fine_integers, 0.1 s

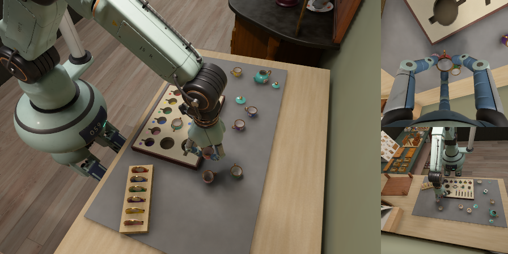R 541 -33 115, 0 1 -100, 84 55 0, 30, tips 0 -22 146, 21 12 146, -19 11 146. Base. Camera 660 -344 682, -28 53 -80, 93 36 -8
54106,-3343,11467,-14888,-27619,-61,3001,0,-2244,14634,2140,1229,14567,-1895,1097,14623,0,0,0

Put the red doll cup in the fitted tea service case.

50369,1108,11460,-13780,-28155,9,1530,0,-1336,14284,1068,674,14138,-736,417,14092,5,-3,0
